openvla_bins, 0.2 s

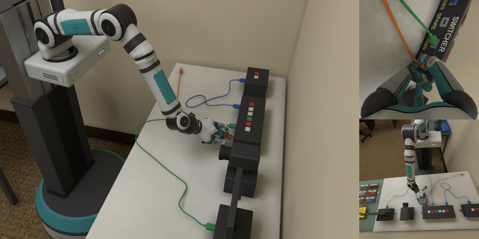R 178 66 1388, 74 24 63, 65 -1 -76, 40, tips 0 28 100, 9 -4 148, 12 17 147, -20 28 147, -8 -4 147. Base. Camera 1012, 0 -75 -66

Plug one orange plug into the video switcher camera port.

130 128 128 128 128 128 64 128 128 128 128 128 128 128 128 128 128 128 128 128 128 128 128 128 128
